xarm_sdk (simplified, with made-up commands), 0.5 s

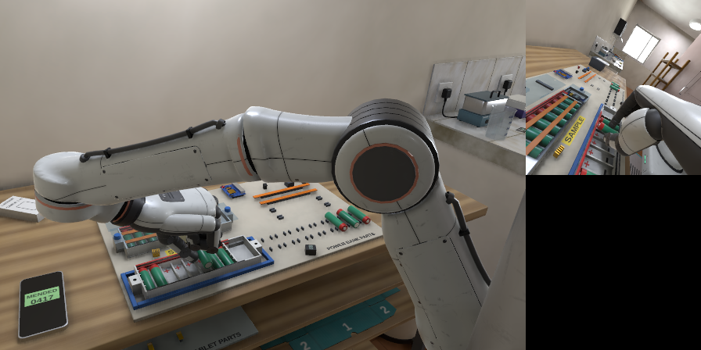R 431 326 878, 19 -25 -95, 22 -93 29, 2, tips 21 50 177, 22 83 178, 9 64 90, -15 60 80, -31 60 72. Base. Camera -213 385 1360, 86 -23 -45, -24 -97 4
arm.set_servo_cartesian([431.1, 326.4, 877.7, 163.3, -6.8, 15.6])
arm.set_gripper_position(12)
arm.move_thumb(21.5, 50.1, 176.8)
arm.move_index(22.4, 83.2, 177.6)
arm.move_middle(9.2, 63.5, 89.6)
arm.move_ring(-14.5, 59.8, 79.7)
arm.move_little(-31.3, 59.5, 72.5)
base.move(0.0, 0.0, 0.0)

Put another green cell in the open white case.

arm.set_servo_cartesian([428.8, 324.0, 867.6, 163.3, -4.6, 15.6])
arm.set_gripper_position(2)
arm.move_thumb(22.3, 59.9, 174.1)
arm.move_index(23.4, 75.0, 175.3)
arm.move_middle(9.1, 63.0, 90.1)
arm.move_ring(-14.8, 60.2, 79.3)
arm.move_little(-30.7, 59.5, 72.6)
base.move(0.2, 0.2, 0.0)
